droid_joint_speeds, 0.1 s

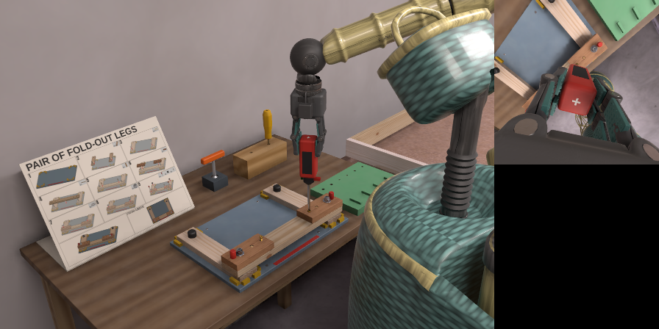R joints 150 34 48 119 134 71 107, 572 -103 270, 0 0 -100, -74 -67 0, 42. Torso joints 505. Camera -418 644 862, 77 -44 -46, -52 -85 -5

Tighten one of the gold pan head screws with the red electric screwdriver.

[0.00, 0.00, 0.00, 0.00, 0.00, 0.00, 0.00, 0.72, 0.000]
